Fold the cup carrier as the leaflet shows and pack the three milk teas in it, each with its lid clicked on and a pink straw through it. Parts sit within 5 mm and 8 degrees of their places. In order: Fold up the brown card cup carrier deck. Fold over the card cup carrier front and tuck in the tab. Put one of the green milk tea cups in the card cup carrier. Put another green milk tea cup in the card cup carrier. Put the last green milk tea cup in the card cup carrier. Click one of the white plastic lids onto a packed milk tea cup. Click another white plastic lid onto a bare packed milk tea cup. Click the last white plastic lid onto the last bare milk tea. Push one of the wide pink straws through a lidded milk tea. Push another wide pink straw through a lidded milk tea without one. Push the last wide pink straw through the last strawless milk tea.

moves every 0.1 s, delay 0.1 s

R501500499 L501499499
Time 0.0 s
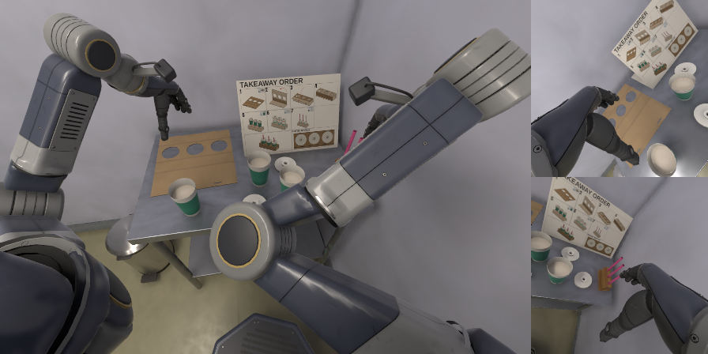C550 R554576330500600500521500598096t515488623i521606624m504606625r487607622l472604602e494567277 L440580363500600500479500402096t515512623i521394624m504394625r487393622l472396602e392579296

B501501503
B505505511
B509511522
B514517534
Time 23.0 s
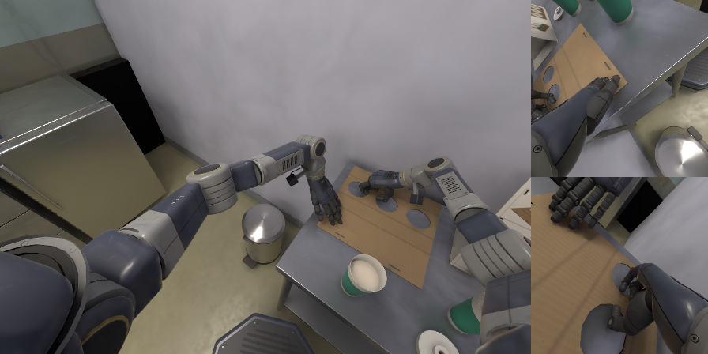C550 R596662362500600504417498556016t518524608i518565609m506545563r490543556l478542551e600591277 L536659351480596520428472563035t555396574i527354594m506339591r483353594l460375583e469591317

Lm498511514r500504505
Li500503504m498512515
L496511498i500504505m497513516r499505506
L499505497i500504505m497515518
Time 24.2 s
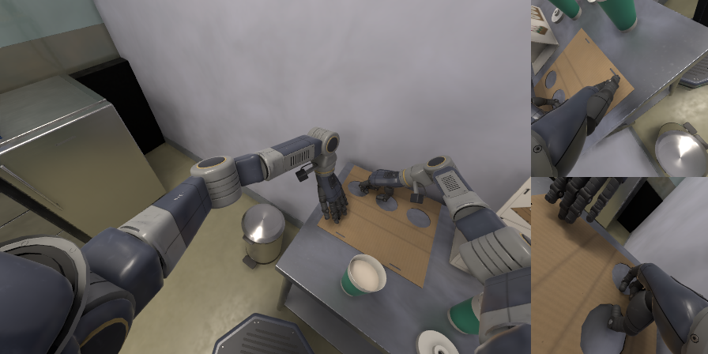C550 R596662362500600504417498555016t518524608i519566608m506545563r490543556l478542551e599590278 L539651350475594523432466565022t555396574i526359601m503359614r482355598l460375583e471586318

L496513505m502492492
L497514501m501494493
L495513501m500498497
L493515501i500501500m499497496
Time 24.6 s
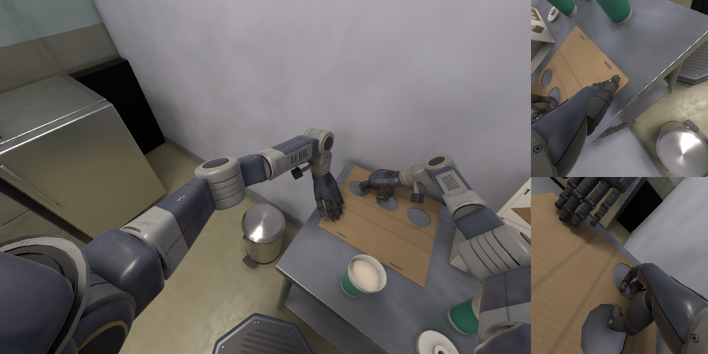C550 R596662362500600504417498555016t518524608i519565609m506545563r490543556l478542551e598590279 L538655354477595523433467566027t555396574i526359600m505348603r482355597l460375583e474586317

L494517501i501497496m499500500
Rt498517491 L494519501m500499499
L494520500m500504506
Li500498497
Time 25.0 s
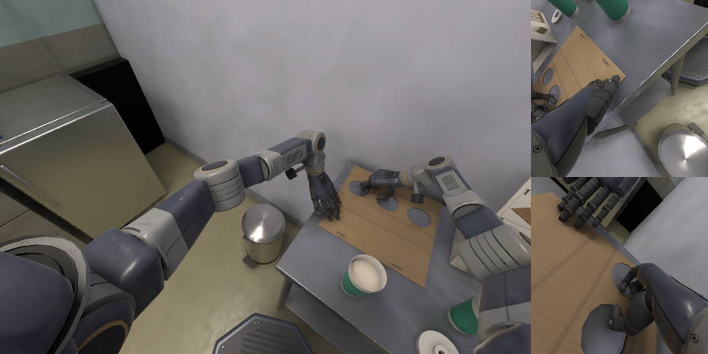C550 R597662363500600504417498555016t517524608i518565609m506545563r490543556l478542551e598590279 L537658356482596521431472567032t555396574i527357598m505341594r482354597l460375583e474587317

L497515497
Lm500508511
Li500503502r501502502
R499499499 Li501500498m500509512
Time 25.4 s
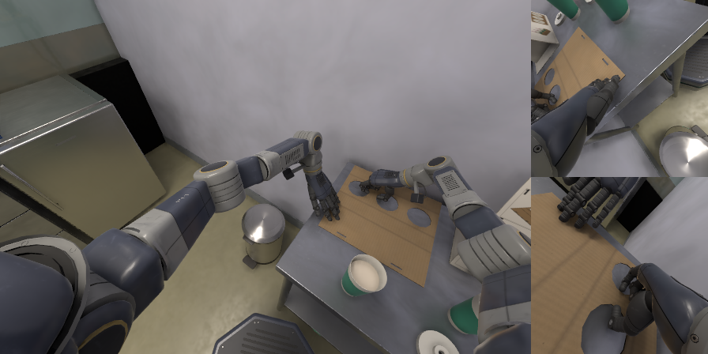C550 R597662363500600504417498556016t517524608i518566609m506545563r490543556l478542551e598590279 L536659356484597519431475567033t555396574i526356596m504340594r482354596l460375583e474588317

R499495498503501498500 Li501500498m500508511r501502503
R499488496506502496500e522503472 Li501500498m500510512r501502502
R497480493509502494500 Li501500497m499511514
R496476492511501493500 Lm499512514r500501501
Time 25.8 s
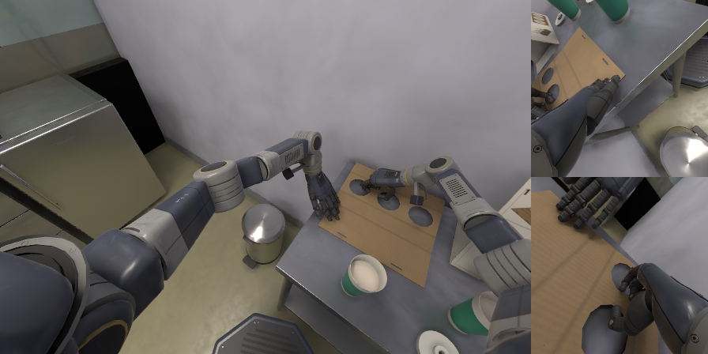C550 R597659362505599510418498557016t517524608i518565609m506545563r490543556l478542551e603591273 L536659356484597519431475568033t555396574i527356596m505340594r483354597l460375583e473588316

R493475491512500493500 Lm499513515r500502503
R491475490512499492500 Li500500498m499514517r500503503
R490475488511499492500 L497513498506500510500i500498499m498514516
R488476486511499492500e513496472 Li500498500m498517519
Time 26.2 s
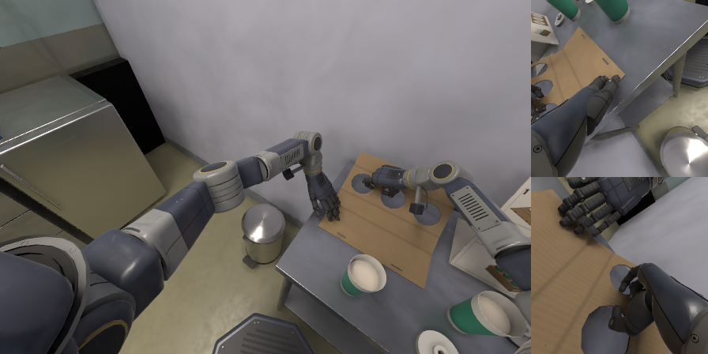C550 R595649359517595527418498558016t516524608i518565609m506545563r490543556l478542551e612593258 L536659355484597519431475568033t555396574i527356593m505340593r483354596l460375583e473588317

R487479484512499492500e511497471 Lm498516519r499503504
R485481482512499492500e508500471 L496513498i499503504m498517519r499504504
R484483481511499492500e505503472 Li499503504m498518519
R483486480511499493500t503517492i503481490e503504473 Lm498520521r499503504
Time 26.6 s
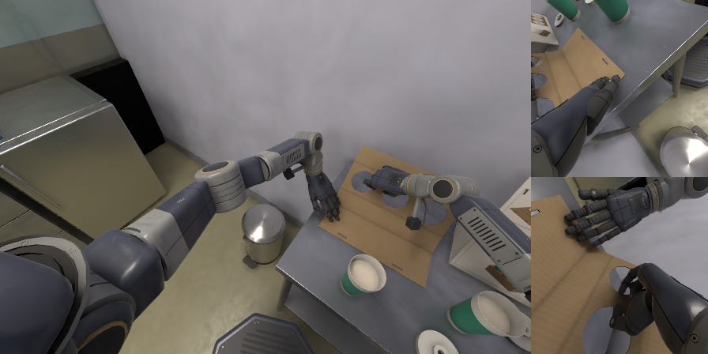C550 R590640353528586543418498557000t515534603i520551601m506545563r490543556l478542551e617592245 L537659355484597519431475568033t555396574i527355595m505341594r482355597l460375583e474588317

R486490481511500493500t504509498i501493500e499508473 Lm498520521
R487493483510500493500t502494505i498505508m500498512r500497510l501497508 Lm499525523
R493496490t502497504i499502506 Li500501501m499526524r500502502
R498499497t501499503m500499510 Lm499526524r501504503
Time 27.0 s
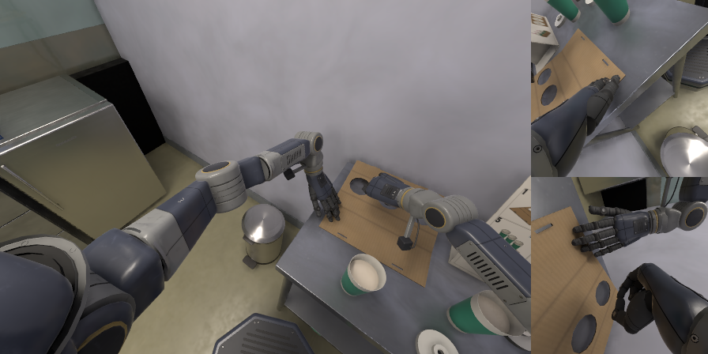C550 R585635346537575556418498557000t517536604i520550605m506543568r490541561l479540555e616596233 L537659356484597519431475568032t555396574i527356596m504342596r482356599l460375583e474588317

R500501501500500500500 Lm499526524r501503503
R500501501t500504500l500500501 Lm499527524r501501500
Rt500505500 L493515501
Rt500505500 Lm499526523r500500499
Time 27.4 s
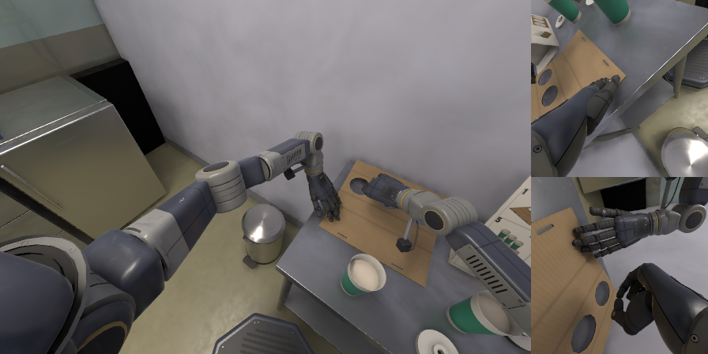C550 R585635346537574556418498557000t518537606i519551608m506543574r490540566l479539559e616597232 L537658355484597519431475568031t555396574i527357597m504343597r482357600l460375583e474588317

Rt500505500 Lr500499500
Rt500502499i500497498 L500500500500500500500m499527524r500499500
Rt501509494i502490493m500500498r500500498l500500498
Rt503515489i504484488m500500497r500500497l500500497 Lm500521516r500499499
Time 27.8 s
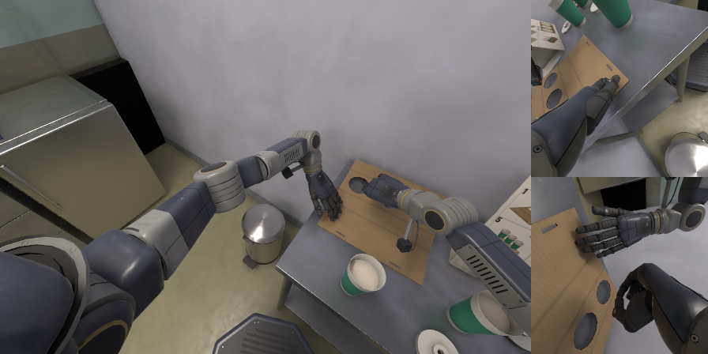C550 R585635346537574556418498557000t517540607i519552608m506543574r490540566l479539560e615597232 L538657355490598515430482569024t555396574i527357597m504356611r482356599l460375583e473588317

Rt503518487i504483487m500500497l501500497 Lm500519513
Rt503517488i504484488m500500497r500500497l501501497 Lm500517512
R500501501499500501500t503516489i504486489l501500498 L495508501m500515510
R502504505496500503500t501506495i501498495m500500499r500500499l501500500 L493511502505499507500m500513509
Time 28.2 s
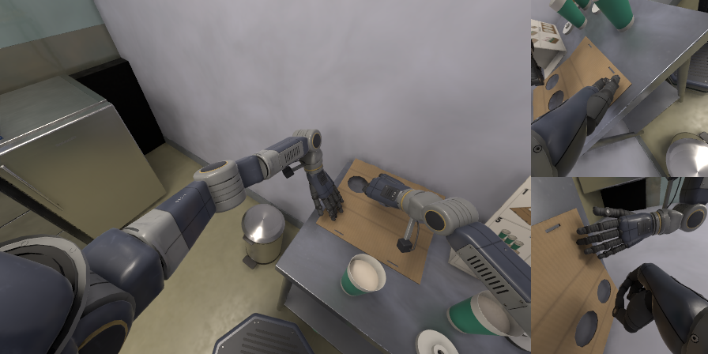C550 R585635346537575556418498557000t517541606i519550607m507543571r490540563l479540556e615597232 L538657355489598516431480569024t555396574i527357597m504358613r482355598l460375583e473588317

R505506509493500504500t498487500i498516500m500500502r500500502l500500502 L492514502506498509500m500511508
R508508513490500507500t497478501i497523501m500499503l500500503 L491516501506498510500m500510508
R511509516488500509500t498477503l500500503 L491519500507498510500m500511509
R512510517487500509500t500486502i498515501m500500502r500500502l500500502 L491520500507498511500m501511510
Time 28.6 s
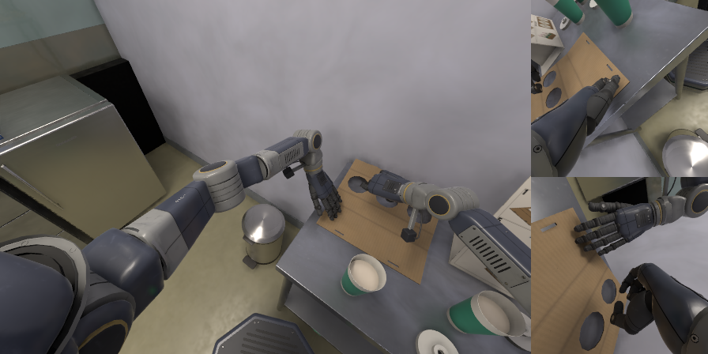C550 R588639350530584546418498557013t515527606i517567607m507543572r490540564l479539558e618593238 L537657356486597518430477568027t555396574i527357597m503351607r482355598l460375583e473588317

R511511517487500509500t501494500i500506500m500501502 L492521499507499512500m501512510
R511511517487500510500i500503500l500500501 L494520498507499512500m502512511
R512511516487500510500t500499499 L495519497m502513512
R513511516487500509500
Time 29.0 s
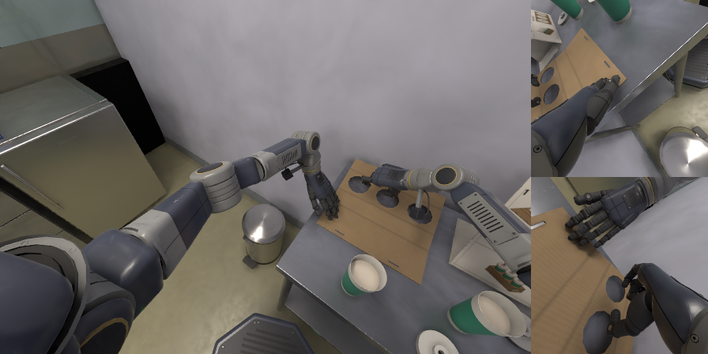C550 R592644356517595528418498557028t516517607i517576608m507543574r490540566l479539559e616590252 L536658356485597519429476566030t555396574i527357597m503345599r482355598l460375583e472589317

R511512515488501508500t500501500 Lm502516516
R509515512492501506500i500499500 Lm502515516
R507517508495500503500 Lm502515516
R504515504 Lm502516516
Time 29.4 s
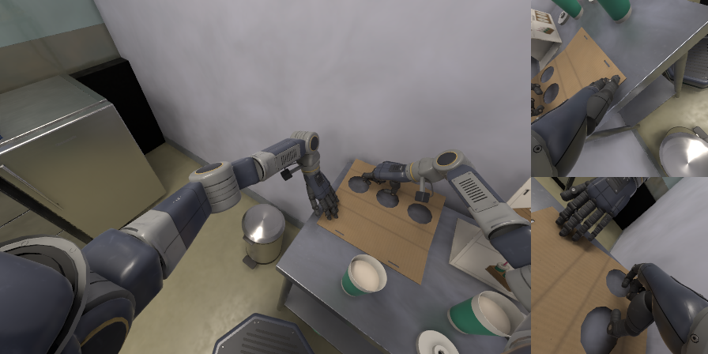C550 R596650361506599513419497558027t516518607i516576608m507544574r490540566l479539560e610589266 L536659356485597519428476566031t555396574i527357597m504343598r482355598l460375583e471589317

R502512501e496500507 Lm503517517
R502507500 Lm503518518
R502502500500500500500
hold
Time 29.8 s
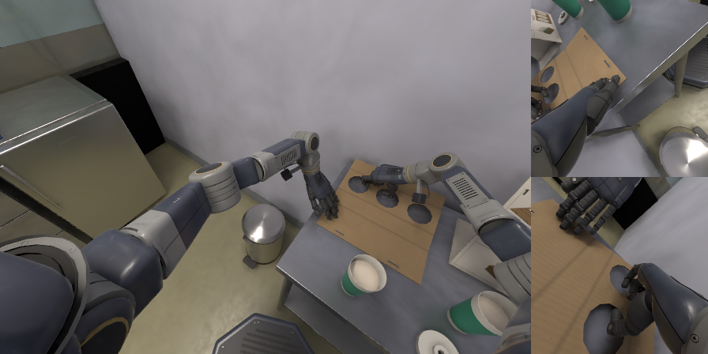C550 R596654362506599512418498558027t516518607i517575608m507544574r490540566l479539560e608589269 L536659356485597519428476565031t555396574i527357597m504344598r482355598l460375583e471589317

Lm503518518
hold
Lm503519519
R502501500
R503501500 Lm503520520
Lm503522520
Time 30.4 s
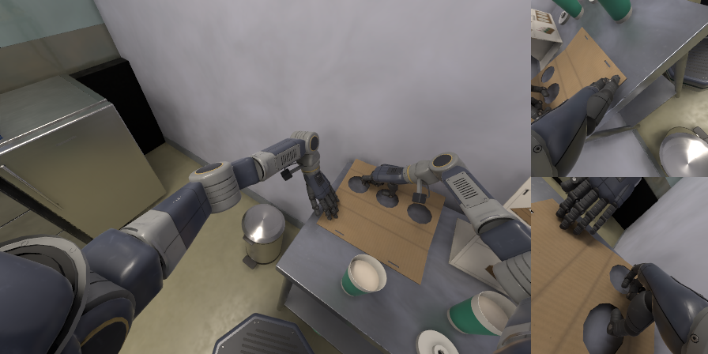C550 R597654362506599512418498558027t516518607i517575608m507544574r490540566l479539560e608589270 L536658356485597519428476565030t555396574i527357597m504344599r482355598l460375583e471589317

Lm503522520
Lm502521520
Lm502522520
R499504501
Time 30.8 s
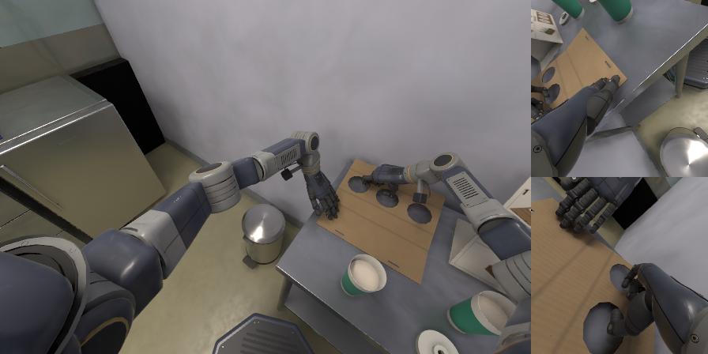C550 R597654362506599512418498558027t516518607i517575608m507544574r490540566l479539560e608589270 L536658356485597519428476565030t555396574i527357597m504346601r482355598l460375583e471589317

R496509502501500500500
R496512503
R499512502 Lm502523519
R501509501
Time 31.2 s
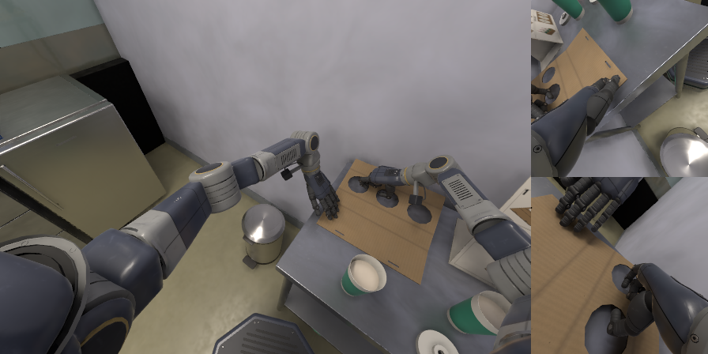C550 R596657363506599512418498558027t516518607i517575608m507544574r490540566l479539560e606590271 L536658356485597519428476565030t555396574i527357597m504345601r482355598l460375583e471589317

Lm503522519
Lm503522519
Lm502522519
hold
Rt501505500i501495500
hold
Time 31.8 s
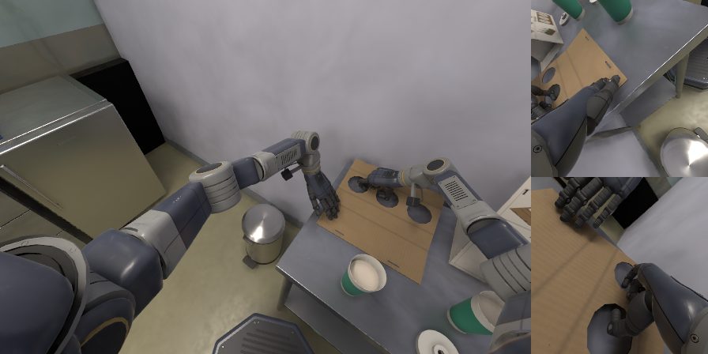C550 R596659364506599513418498558027t516518607i517575608m507544574r490540566l479539560e605591271 L536658356485597519428476566029t555396574i527357597m504346601r482355598l460375583e471589317

Ri500495500 Lm503523520
Ri500495500
Ri500495500
Rt499498500i500499500
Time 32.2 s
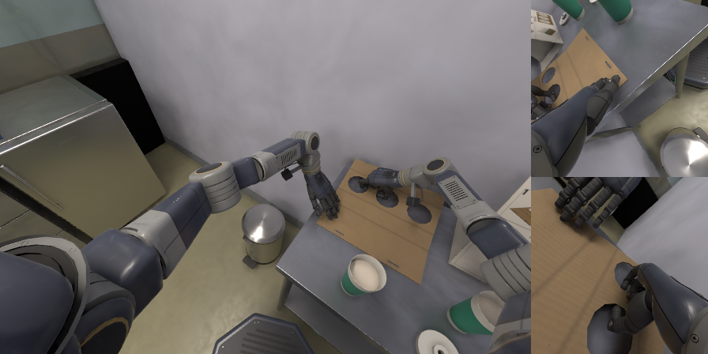C550 R596659364506599513418498558019t517523607i517570608m507544574r490540566l479539560e605591271 L536658356485597519428476566029t555396574i527357597m504346601r482355598l460375583e471589317

R501501500t500501499i501496498m500500499r500500499l500500499
Rt500508497i502490495m500500497r500500497l500500497
Rt501516494i503484491
Rt501516495i503484492m500500497r500500497
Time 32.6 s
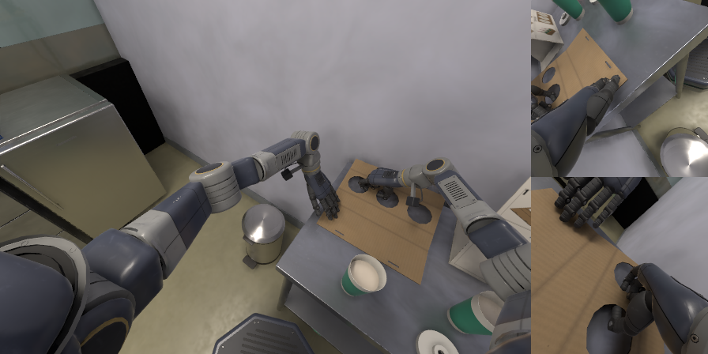C550 R596659364506599513418498558016t517524606i517567607m507544573r490540565l479539559e605591272 L536658356485597519428476565030t555396574i527357597m504346601r482355598l460375583e471589317

Rt502518494i504482492m500500497r500500497l501501498
Rm500500497l501501498
Rm500500497r500500497l501501498 Lm502524521
Rm500500497r500500497l500500498
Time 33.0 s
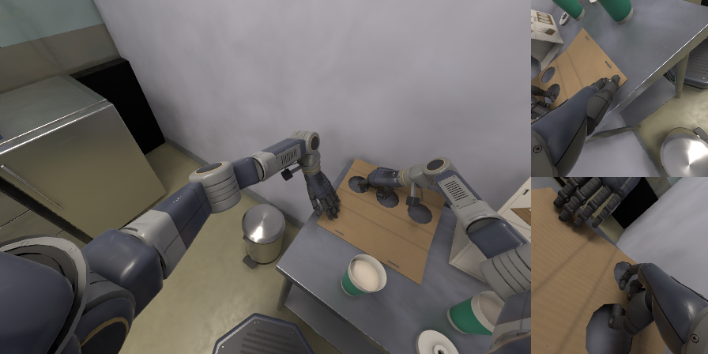C550 R596659364506599513419497558014t518526606i525566607m507544569r491540561l479540556e605591272 L536658356485597519428476566030t555396574i527357597m505346601r482355598l460375583e471589317

Rm500500497l500500498
hold
Rt500517492i495482490m500500497r499501498l500501498
Lm502523520
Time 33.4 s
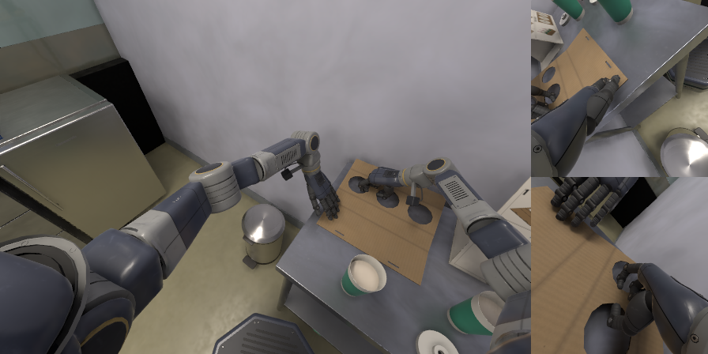C550 R596659364506599513419497559014t519526607i526566608m507544566r491540558l479540553e605591271 L536658356485597519428477566030t555396574i527357597m505346601r482355598l460375583e471589317

Lm501523520
Rt500517492i494481490m500501498r500502499l500501499
hold
hold
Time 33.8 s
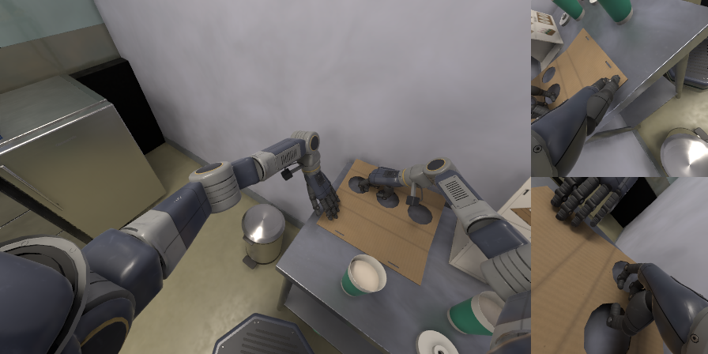C550 R596659364506599512419498559014t519527606i522566608m507544563r490541556l478542552e605591271 L536658356485597519428477566030t555396574i527357597m505346601r482355598l460375583e471589317

Rt502516493i502482491r500501499
R501500501500500500500
hold
hold
hold
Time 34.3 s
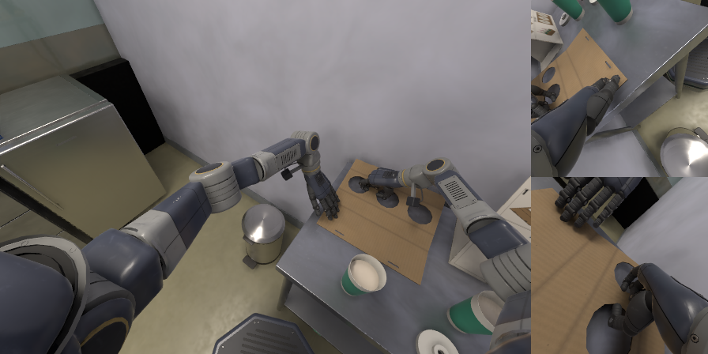C550 R596659364506599513418498558014t518527606i517566607m507545562r490543556l478542551e605591272 L536658356485597519428476566030t555396574i527357597m504346601r482355598l460375583e471589318

Lm502523519
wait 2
R500496499503501498500 Lm503524519
R499490498506501496500
R497484496509500494500
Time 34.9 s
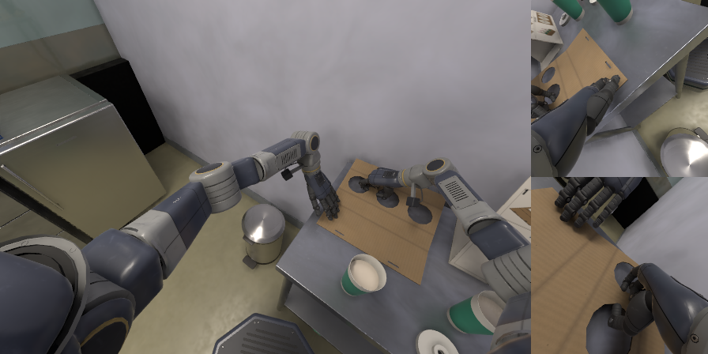C550 R596659363508599514418498558014t518527606i517566607m507545562r490543556l478542551e606592270 L536658356485597519428477566029t555396574i527357597m504346601r482355598l460375583e471589317

R496482494510500493500 Lm502524520
R494481492511501492500e516497473 Lm502523520
R493481490511501492500
R492482488511500493500 Lm502524520
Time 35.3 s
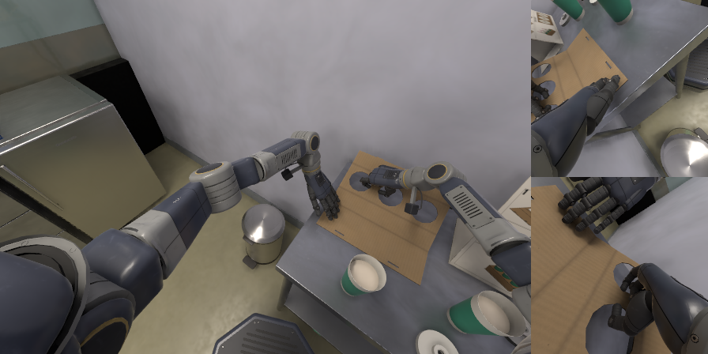C550 R594651362518594529418498558014t518527606i517566607m507545562r490543556l478542551e613591259 L536658356485597519428477566029t555396574i527357597m505347601r482355598l460375583e471589317

R491483487511500493500 Lm502525521
R490484485511500492500
R488486484511500492500
R487488483511500493500
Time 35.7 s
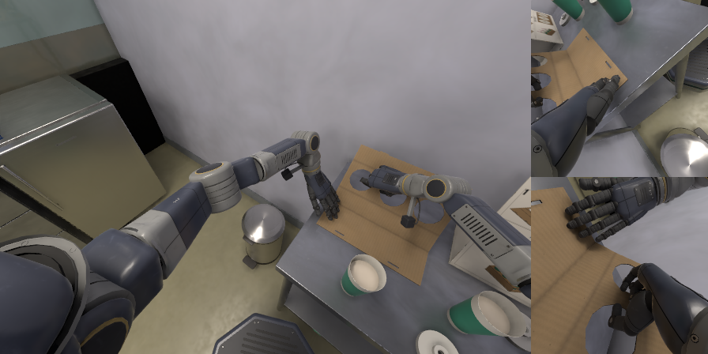C550 R591643357529585544418499557014t517527606i517566608m507545562r490543556l478542551e617591247 L536658356485597519428477566029t555396574i527357597m505346601r482355598l460375583e471589317

R487490482511500493500e499510475
R487493483510500493500e495515476
R488495485509500494500 Lm501524521
R489497486508500494500
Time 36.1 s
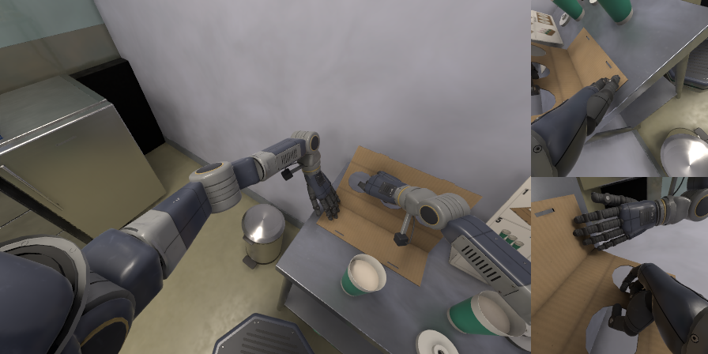C550 R586638350538572558418498557014t517526607i517566608m507545562r490543556l478542551e617595236 L536658356485597519428477566029t555396574i527357597m505346601r482355598l460375583e471589317

R491498489506500496500
R497501498499500500500
R504504507493500504500 Lm501524521
R509507514489500508500
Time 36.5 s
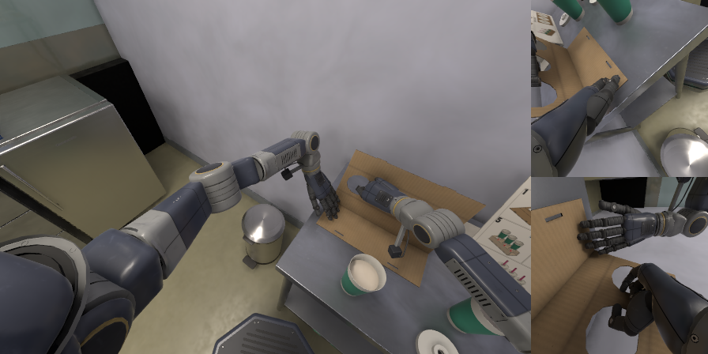C550 R584636347542564564418498557014t517526607i517566608m507545562r490543555l478542551e613601230 L536658356485597519428476566030t555396574i527357597m505346601r482355598l460375583e471589318

R512509518487500509500 Lm501523520
R512511519487501509500 Lm501522520
R511511518488501509500 Lm501522520
R508510514490500507500 Lm501522519
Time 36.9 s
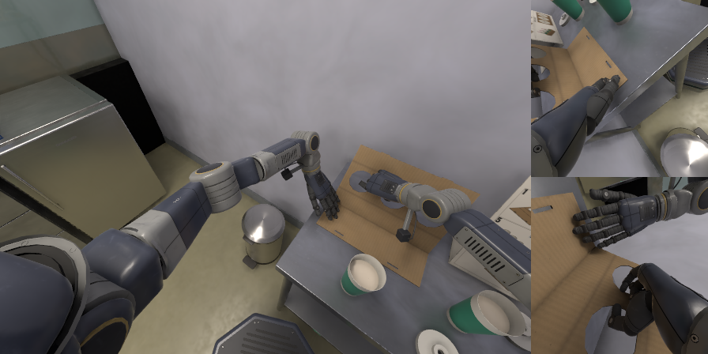C550 R589640353534578552418498557014t518526607i517565608m507545562r490543556l478542551e619589242 L536658356485597519428476566030t555396574i527357597m505346601r482355598l460375583e471589318

R505507511492500506500e497495520 Lm501524520
R502503507t502515493i503485492e498496513
Rt501511495i502488494m500500501r500500501 Lm500524520
Rt500508496i501490496m500500502r500500502l500499501 Lm500525520
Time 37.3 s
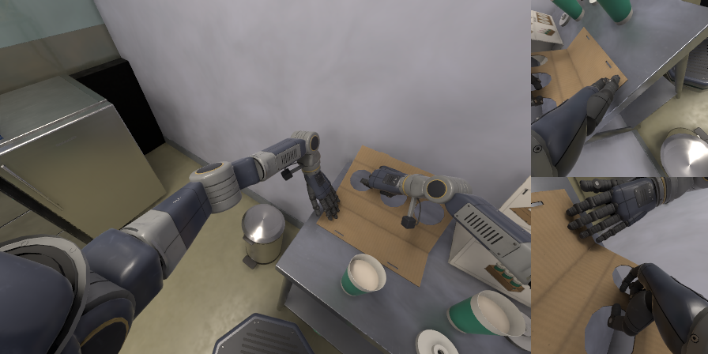C550 R591644357527586542418498557014t518526607i518565608m507545562r490543556l478542551e618586249 L536658356485597519429476566030t555396574i527357597m505346601r482355598l460375583e471589318

Rt500505497i501493497m500500503r500499503l501499502
R500500502t500502499i501496498l500499501
R500501503499500501500t500501499i500499499m500500499r500500499l500501500 Lm501525520
Rt500499500i500501500l500501499
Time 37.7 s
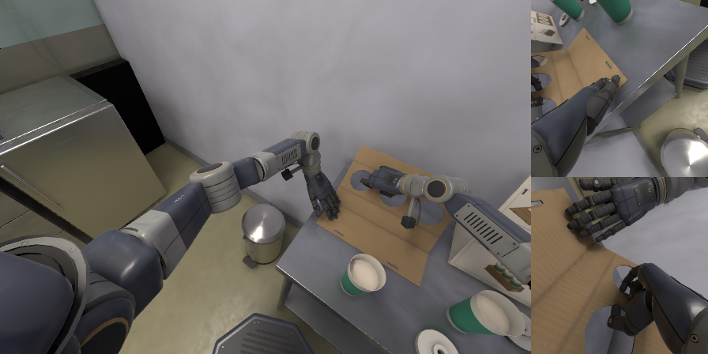C550 R592644357527586542418498557015t518526607i518566608m507545565r490542558l478541553e618586249 L536658356485597519429476566029t555396574i527357597m504347602r482355598l460375583e471589318

R499501503498500501500t500498500i500502500m500500498l500501499 Lm501526521
R499500502t500497499i500503500
R497494498498500502500t499496499i499504500
R494487493497500502500t497491501i498512501m500499505r500500503l501498502
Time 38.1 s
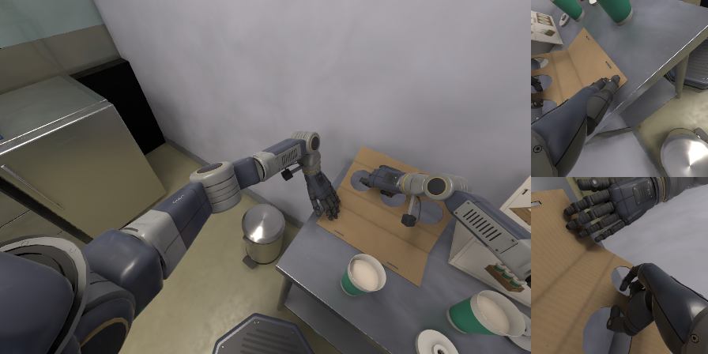C550 R591644358526588541418498557019t518523607i518568608m507545563r490542557l478542551e618586250 L536658356485597519429477566029t555396574i527357597m504347602r482355598l460375583e471589318

R492482487497501502500t497491501m500500506r500499504l500499503
R489480484498502501500t499494501m500500506r500497505l501498505
R490477487497506502500t499499500m500500506r500499506l500499503e508480495
R493476491496510503500m500499505l500500502e507476500
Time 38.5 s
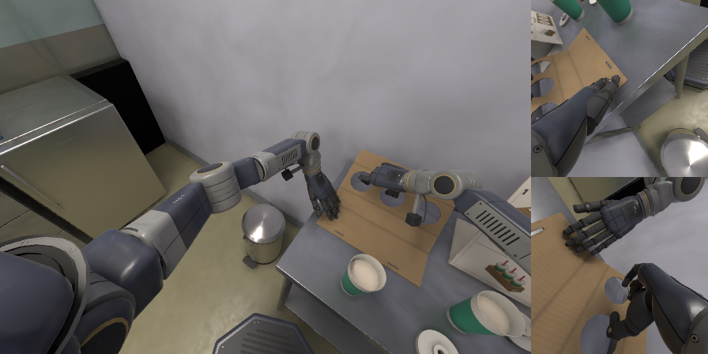C550 R587636352525589537420498559033t516514608i516579609m507544569r490540561l478540555e621582247 L536658356485597519429477566029t555396574i527357597m504347602r482355598l460375583e471589318

R496481496495510503500l500500502
R499487500496509503500r500500502 Lm501525521
R500493501498505502500
Rl500500501
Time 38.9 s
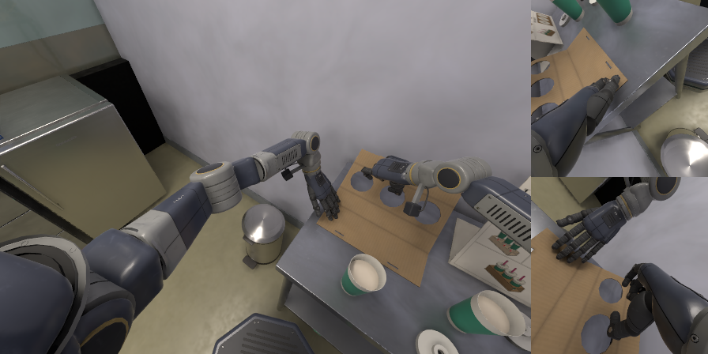C550 R586628350526592528429498570032t515515608i516579609m507543574r490541565l478540558e623574248 L536658356485597519429477566029t555396574i527357597m504346601r482355598l460375583e471589318

Rl500500501 Lm501524521
Rm500500501
Lm502524521
Rt501498503i500503505m499500504r500500501
Rt503491511i500512513m499503520r499498513l501498506
Rt500483515i502521515m498523542r498510539l501500527
